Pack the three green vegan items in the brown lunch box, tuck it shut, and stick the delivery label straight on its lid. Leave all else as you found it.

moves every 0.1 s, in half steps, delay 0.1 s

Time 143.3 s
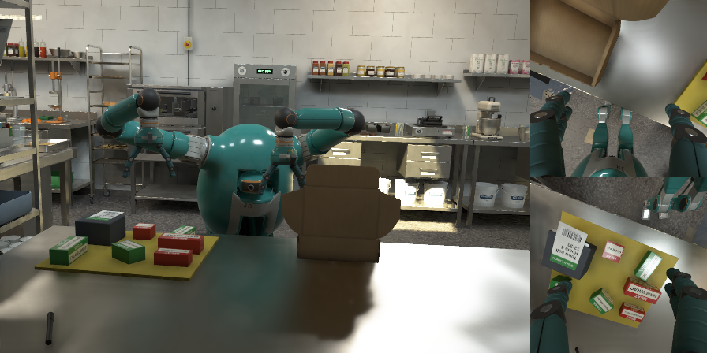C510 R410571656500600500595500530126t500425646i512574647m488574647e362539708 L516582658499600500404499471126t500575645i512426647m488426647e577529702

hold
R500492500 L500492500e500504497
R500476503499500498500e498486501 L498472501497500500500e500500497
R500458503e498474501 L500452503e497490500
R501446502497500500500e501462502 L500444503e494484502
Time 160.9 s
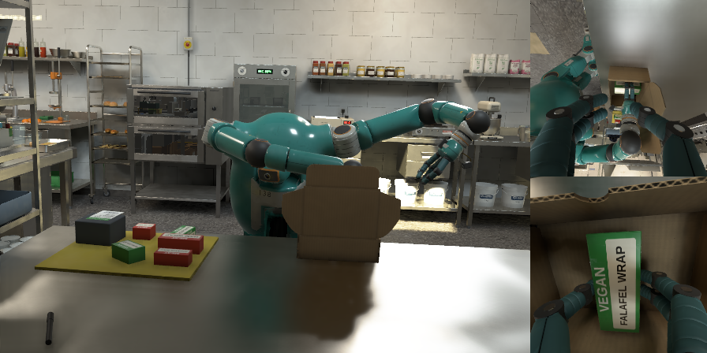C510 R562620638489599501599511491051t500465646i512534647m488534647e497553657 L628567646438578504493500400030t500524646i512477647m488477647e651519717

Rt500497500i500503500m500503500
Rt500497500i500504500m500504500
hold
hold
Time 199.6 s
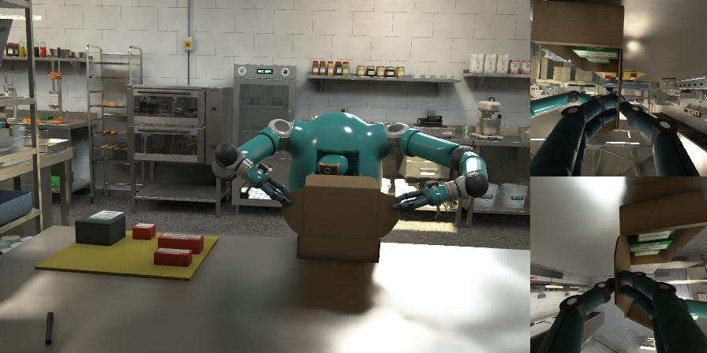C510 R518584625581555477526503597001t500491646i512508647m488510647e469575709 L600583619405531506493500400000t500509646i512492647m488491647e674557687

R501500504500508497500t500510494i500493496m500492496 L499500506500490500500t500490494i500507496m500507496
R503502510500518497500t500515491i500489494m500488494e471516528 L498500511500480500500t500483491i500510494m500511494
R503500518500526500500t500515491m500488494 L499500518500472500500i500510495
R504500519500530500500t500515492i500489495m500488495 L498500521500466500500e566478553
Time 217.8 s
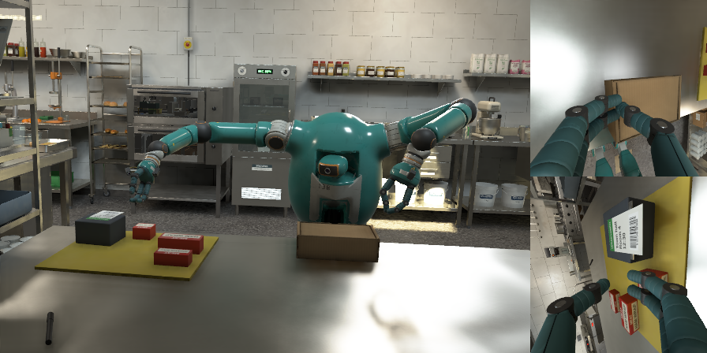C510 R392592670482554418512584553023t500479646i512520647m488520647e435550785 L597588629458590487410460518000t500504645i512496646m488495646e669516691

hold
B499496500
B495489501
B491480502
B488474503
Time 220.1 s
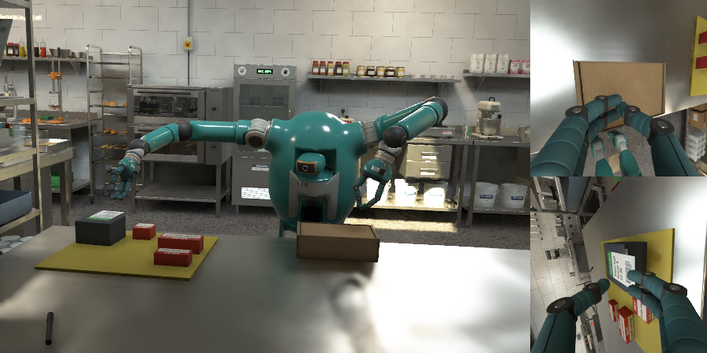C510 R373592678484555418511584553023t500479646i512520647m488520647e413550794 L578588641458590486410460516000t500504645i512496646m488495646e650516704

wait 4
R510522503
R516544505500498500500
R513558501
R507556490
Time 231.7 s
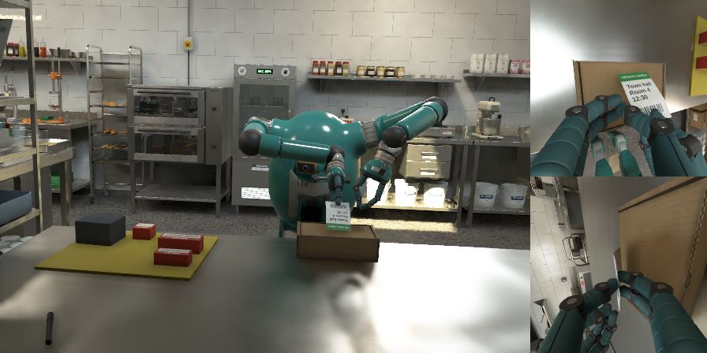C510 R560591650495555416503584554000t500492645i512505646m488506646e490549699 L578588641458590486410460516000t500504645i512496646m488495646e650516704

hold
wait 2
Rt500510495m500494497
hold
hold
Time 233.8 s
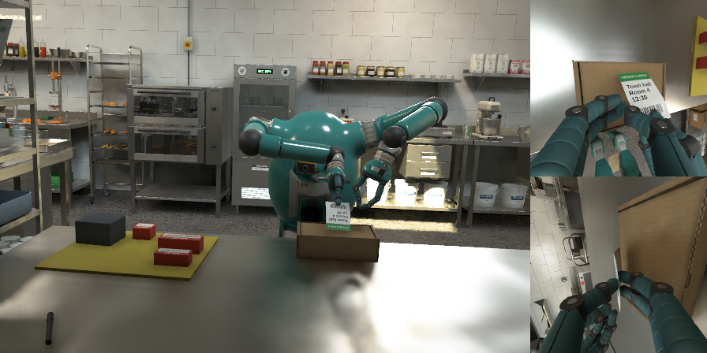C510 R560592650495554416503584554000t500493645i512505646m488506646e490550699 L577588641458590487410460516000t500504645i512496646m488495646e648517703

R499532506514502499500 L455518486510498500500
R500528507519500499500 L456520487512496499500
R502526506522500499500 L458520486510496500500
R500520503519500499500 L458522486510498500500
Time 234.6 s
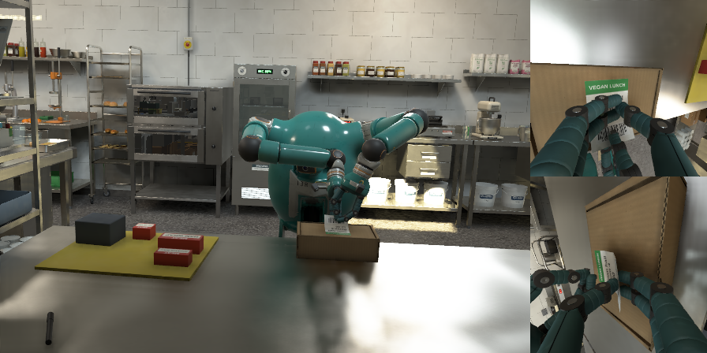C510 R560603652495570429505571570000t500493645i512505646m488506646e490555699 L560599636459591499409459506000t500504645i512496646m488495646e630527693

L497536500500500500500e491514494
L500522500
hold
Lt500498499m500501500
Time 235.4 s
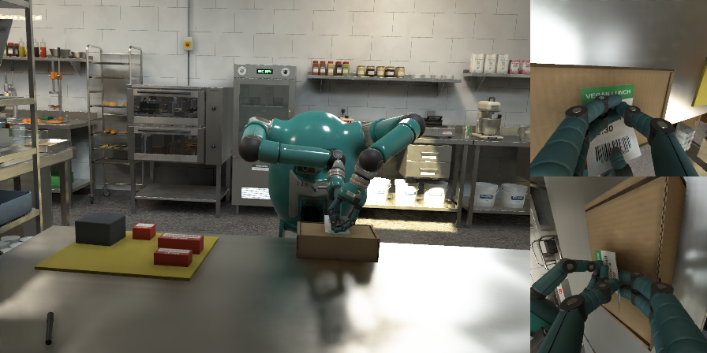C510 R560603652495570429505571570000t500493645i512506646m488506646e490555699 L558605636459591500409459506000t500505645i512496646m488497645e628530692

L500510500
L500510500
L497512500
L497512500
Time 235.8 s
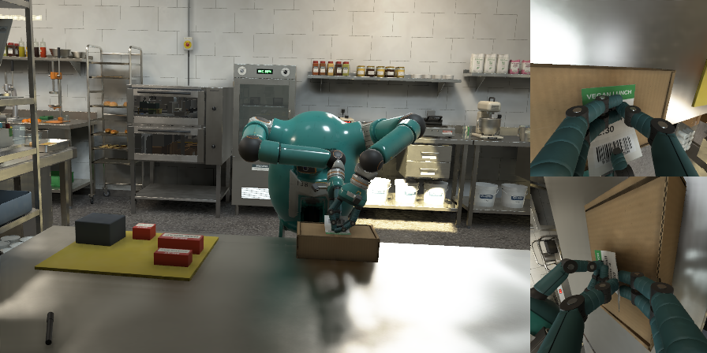C510 R560603652495570429505571570000t500493645i512506646m488506646e490555699 L559606636459591499409459506000t500505645i512497646m488498645e628530692

L498512501i500501500
L498512501
Lm500498501
hold
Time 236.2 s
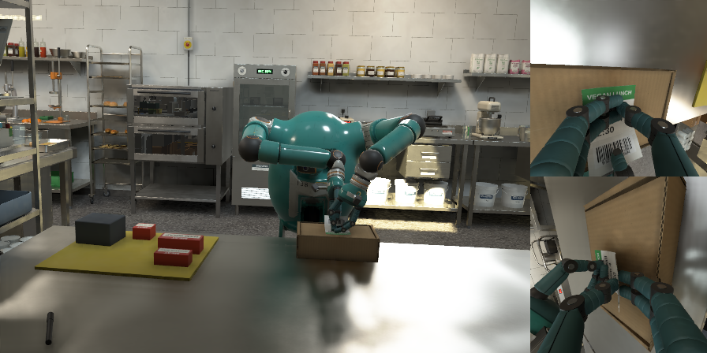C510 R560603652495570429505571570000t500493645i512506646m488506646e490555699 L559606636459591499409459506000t500506645i512498645m488499644e628531692

hold
Rt500505498i500497499m500497499 L498512501t500498499
R500498503t500501500i500499500m500499500 L498514501
R501498504t500498500i500502500m500502500
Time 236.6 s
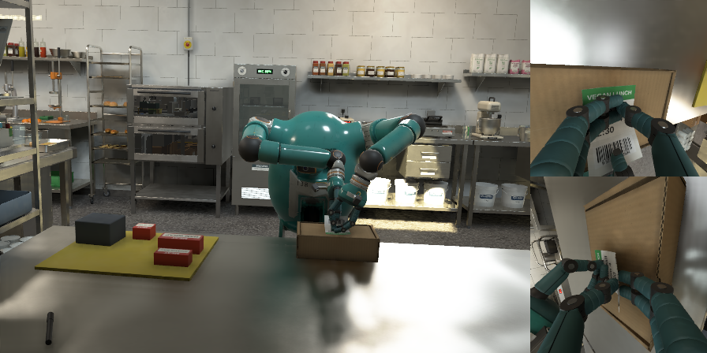C510 R560603652495570429505571570000t500492645i512506647m488506646e490555699 L559606636459591499409459506000t500506645i512498645m488499644e628531692

R501500504t500497500i500503500m500503500
R499500506t500496499i500504499m500504499 Lm500497502
Rt500493500i500509499m500507499
R499498506i500509499m500507500
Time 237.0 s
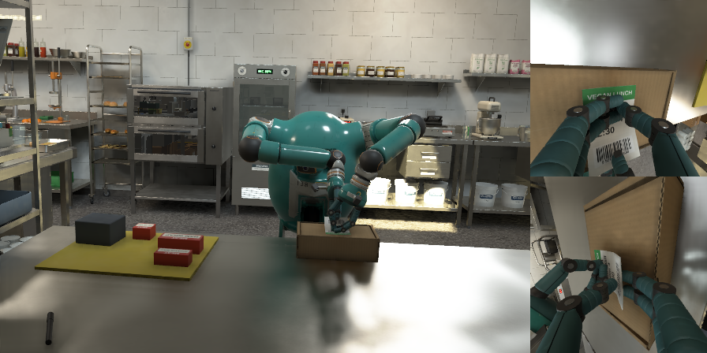C510 R560603653495570429505571570004t500489645i512510647m488511646e490555699 L559606636459591499409459506000t500506645i512498645m488499644e628531692

Rt500495501i500508499m500506500 Lm500496502
R500498507m500504500
Ri500504499 Lt500498499
Rm500499500
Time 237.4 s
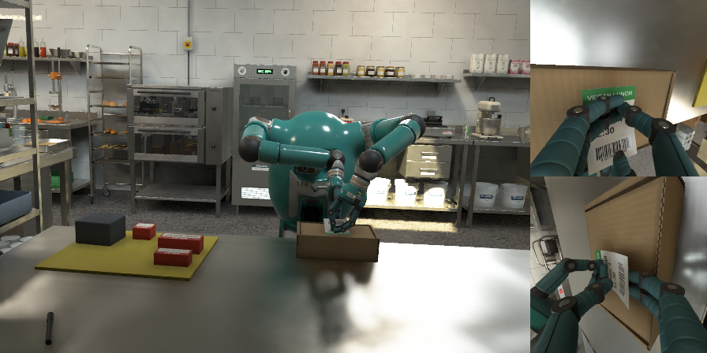C510 R560603653495570429505571570017t500483646i512517647m488518646e489555699 L558606636459591499409459506000t500506645i512499645m488499644e628531692

R502498506503500500500i500502499m500498500 Li500499501
Ri500501499
Rm500498500
R501500504i500500499m500498500 L498514501
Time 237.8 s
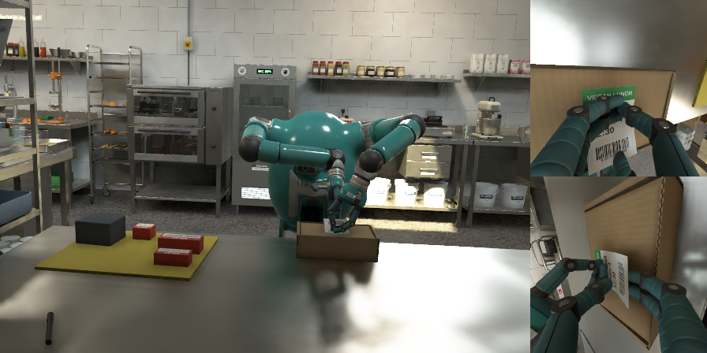C510 R560603653495571429505571570017t500483646i512518646m488518647e489555699 L558606636459591499409459506000t500507645i512499645m488499644e628531692

Rm500498500
Ri500499500
Ri500498501 L500514500
Lt500498499
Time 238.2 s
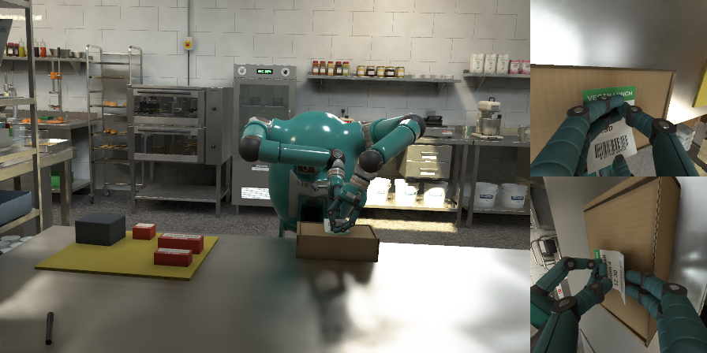C510 R560603654495571430505571571016t500483646i512518646m488516647e490555699 L558606636459591499409459506000t500507645i512499645m488499644e628531692

R499502496 Li500498501
hold
Lt500498499
L500516500m500496502
hold
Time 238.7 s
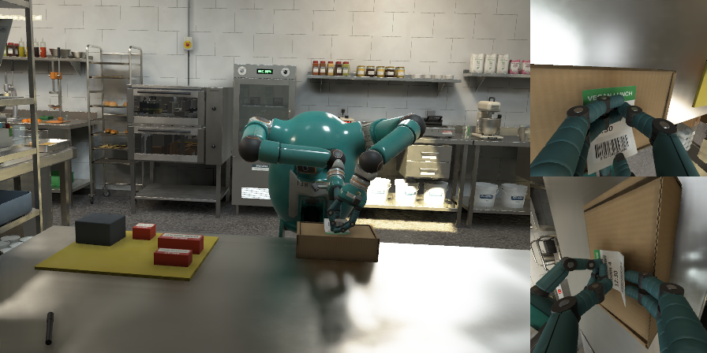C510 R560603654495571430505571571015t500483646i512516647m488516647e490555699 L558607636459591499409459506000t500507645i512499645m488499644e628531692

R500500507
R500498520 Lt500498499
R495492531t500492500i500508500m500508500
R489484535t500488500i500512500m500512500
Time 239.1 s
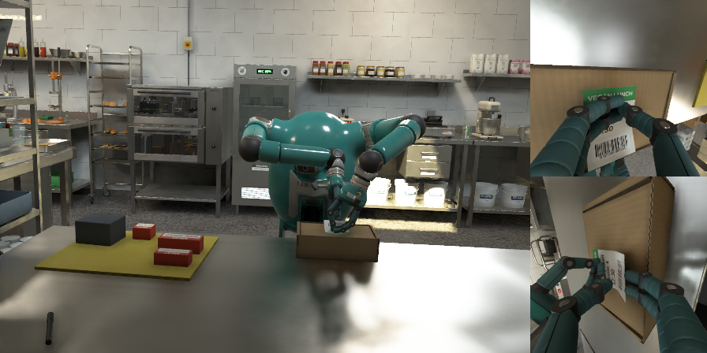C510 R560602657495571430505571571016t500483646i512516647m488516647e490555699 L558607636459591499409459506000t500507645i512500644m488499644e628531692

R474474529503500500500e476478500 L497508500t500499499i500497501
R456462515506498501500 L493496500
R444454504506498501500 L480492503
R440452502507500500500 L462494506i500499501
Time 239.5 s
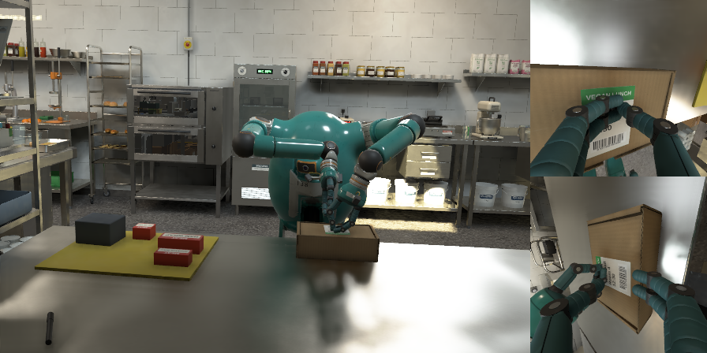C510 R554596662495572431504569572038t500472646i512527647m488527647e484551700 L558606636459591500409459506000t500507644i512497645m488497645e627531691

R441452504507500500500 L464502504t500499500
R441452504507500500500 L482516503
R445458503 L496522501
R457468502504500499500 Lm500499500
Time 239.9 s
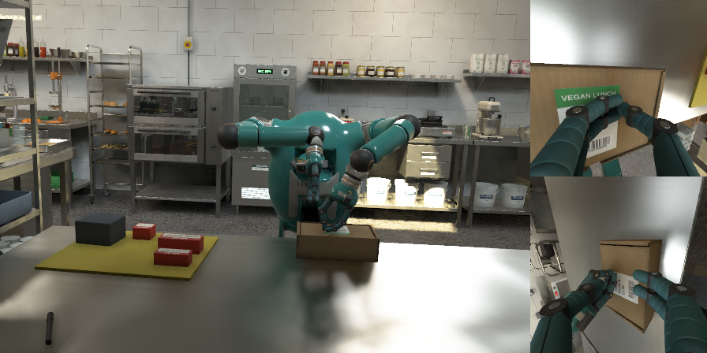C510 R541585663496575434504566575039t500471646i512528647m488528647e470545703 L552606637459591499409459506000t500507644i512498645m488497645e623531691

R473482500 L500510503t500498499m500498501
R488494497 L500498507
L500494520
L502496540m500499501
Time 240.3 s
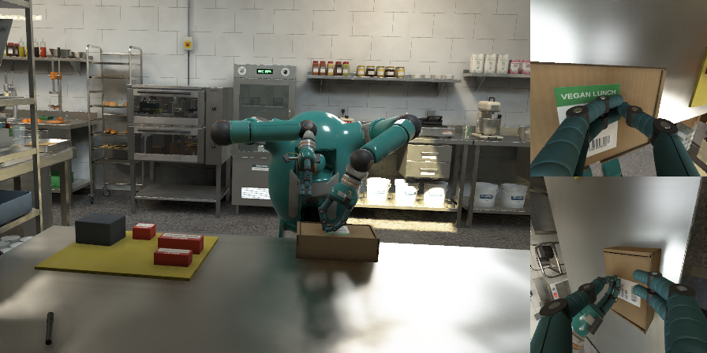C510 R536582664497577436505564576039t500471646i512528647m488528647e464542705 L552606638459591499409459506000t500507644i512497646m488496645e624531691

L502498550e527468513
L502500550i500501500m500501500e521470512
L501508539t500498500e516484508
R500500500 L500516517e507500502
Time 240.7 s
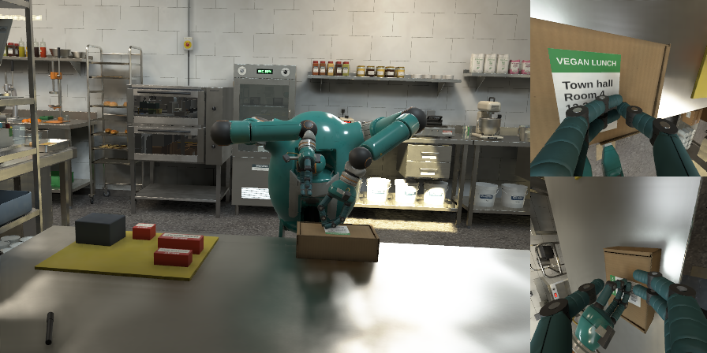C510 R536581664497576436505565576039t500471646i512528647m488528647e464542705 L552606648459591499409459506000t500506644i512497646m488496646e629525693

L501522504m500501500e500510497
Le498508497
L500510500
L503498500
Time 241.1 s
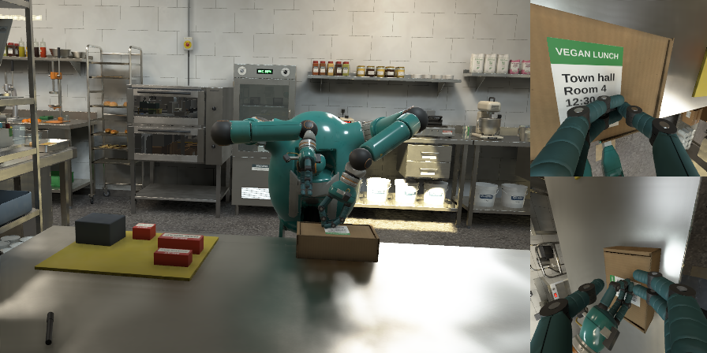C510 R536582664497576436505564576039t500471646i512528647m488528647e464542705 L553607649459591499409459506000t500507645i512499645m488499644e630525693

L517492500
L536494498
L538502497
L522516499
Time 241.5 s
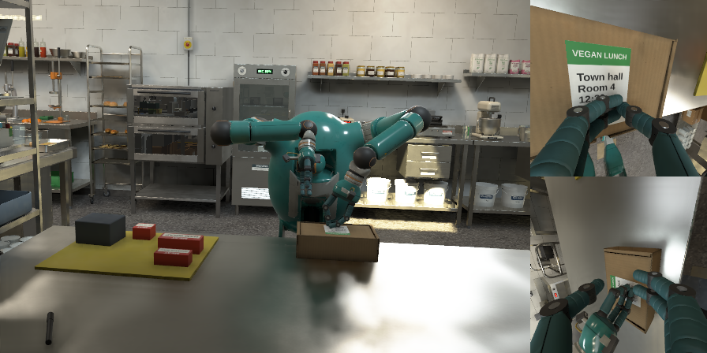C510 R536581664497576436505564576039t500471646i512528647m488528647e464542705 L558606649459591499409459506000t500506645i512497646m488497646e633524694

L504520502
hold
L501510502
L504498499
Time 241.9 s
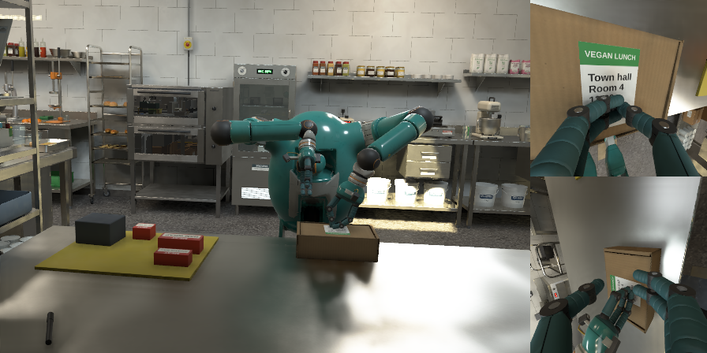C510 R536581664497576436505565576039t500471646i512528647m488528647e464542705 L559607649459591499409459506000t500507645i512499645m488499644e635525695

L517492500
L536494498e523492511
L534502500
L519516499
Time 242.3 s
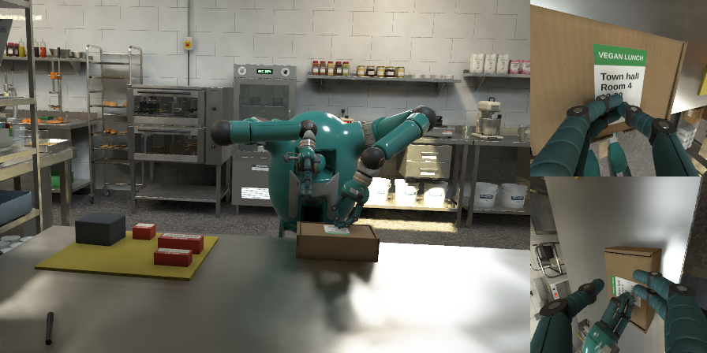C510 R536581664497576436505565576039t500471646i512528647m488528647e464542705 L564606648459591499409459506000t500506645i512497646m488497646e638524696

L503522500
L500516500
L499508498
L498496494
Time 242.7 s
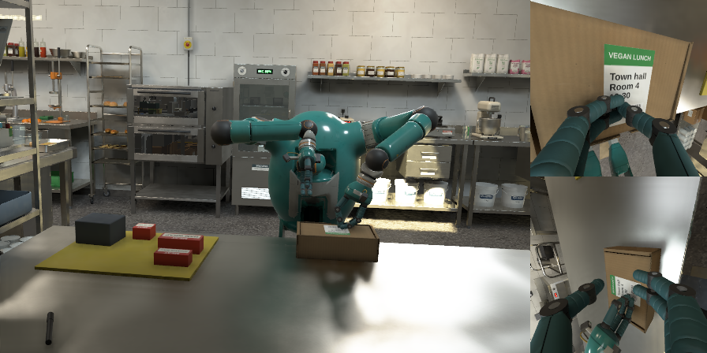C510 R536581664497576436505565576039t500471646i512528647m488528647e464542705 L566607648459591499409459506000t500507645i512500645m488499644e639525696

L497492480
L498492460
L497496452
L496498451
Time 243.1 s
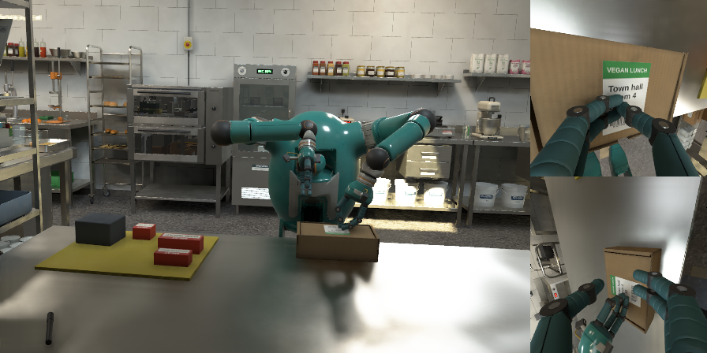C510 R536581664497576436505564576039t500471646i512528647m488528647e464542705 L565605643459591500409459506000t500506645i512497646m488497646e637526695

L497506462
L499518481
L502520496
hold
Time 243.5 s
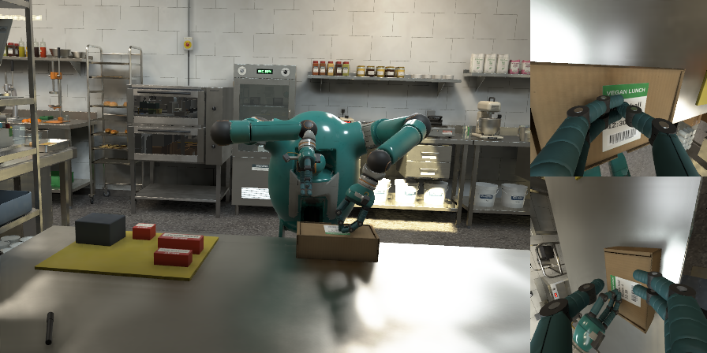C510 R536581664497576436505565576039t500471646i512528647m488528647e464542705 L565606636459591499409459506000t500507645i512499645m488498645e633531693

L500516500
hold
hold
L500492500t500500499i500496501m500496501e498488501
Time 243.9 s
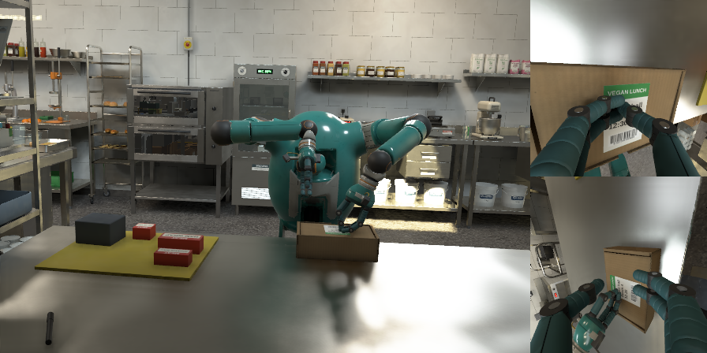C510 R536581664497576436505564576039t500471646i512528647m488528647e464542705 L565607636459591499409459506000t500507645i512500644m488499644e633531693

L501468502t500508500i500488502m500489502e502474506
L515440507496500501500t500516501i500482502m500482502e523456518
L532420514488500501500t500518501i500480501m500482501
L551428522484500499500t500512500i500486500
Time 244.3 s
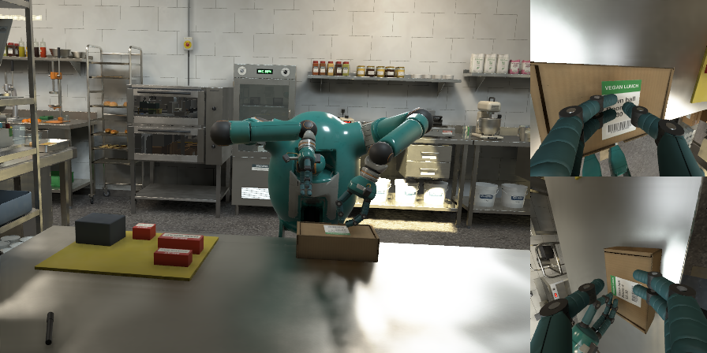C510 R536581663497576436505564576039t500471646i512528647m488528647e464542705 L567598637459591497409459507014t500517646i512487647m488487646e635526694

L558440525482500499500t500505500
L550456521484500499500
L535470514488500501500i500499500
L519486509t500499500
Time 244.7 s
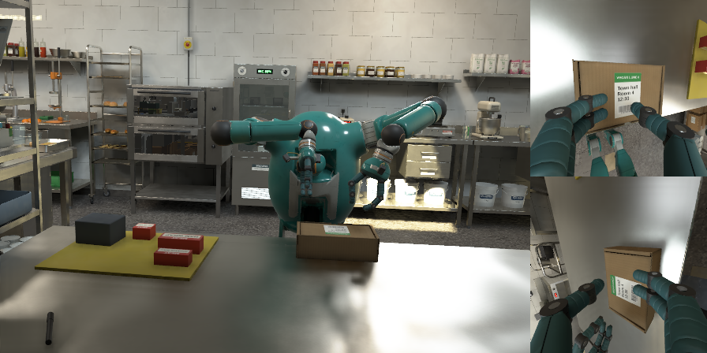C510 R536581664497576436505564576039t500471646i512528647m488528647e464542705 L578586641459590486409460512031t500525646i512477646m488478646e648516704

hold
hold
hold
hold
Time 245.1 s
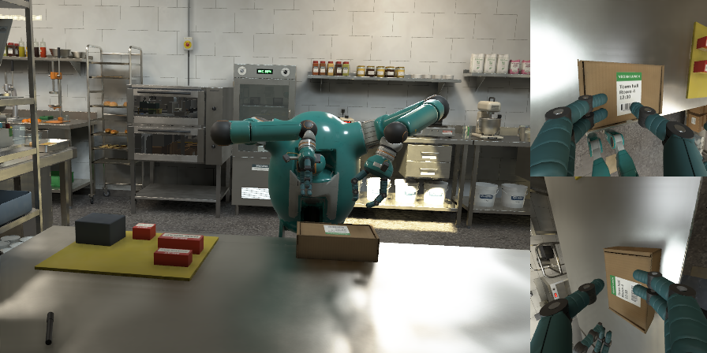C510 R536581664497576436505564576039t500471646i512528647m488528647e464542705 L579585642459590485409460513031t500525646i512477646m488477646e651515706

hold
L503502500
hold
hold
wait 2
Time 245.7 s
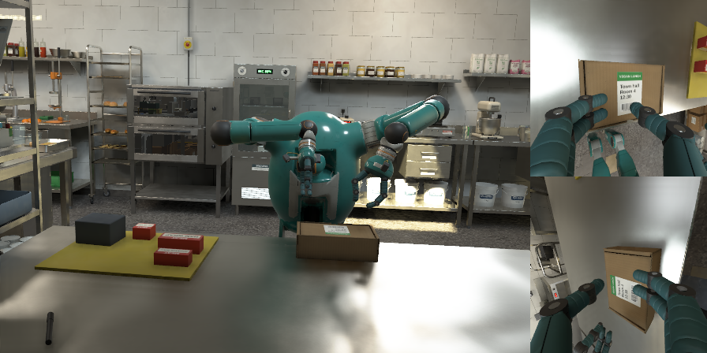C510 R536581664497576436505564576039t500471646i512528647m488528647e464542705 L580585642459590485409460513031t500525646i512477646m488477646e651515706

hold
hold
hold
hold
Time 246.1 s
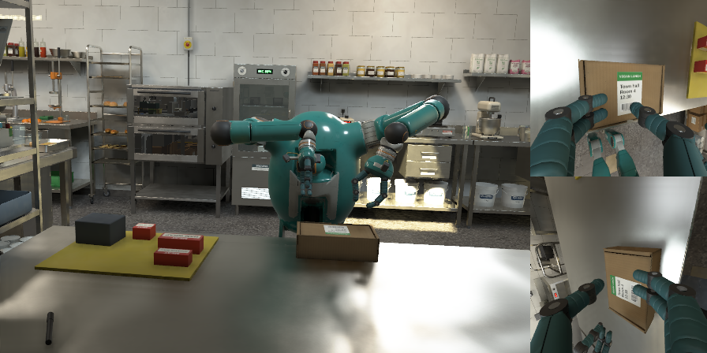C510 R536581664497576436505564576039t500471646i512528647m488528647e464542705 L580585642459590485409460513031t500525646i512477646m488477646e651515706

hold
hold
hold
hold
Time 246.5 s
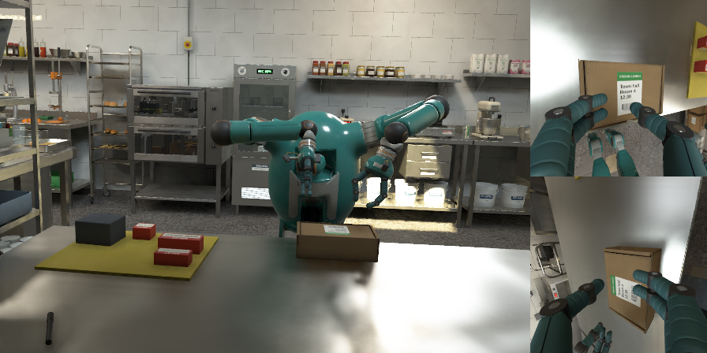C510 R536581664497576436505564576039t500471646i512528647m488528647e464542705 L580585642459590485409460513031t500525646i512477646m488477646e651515706

done
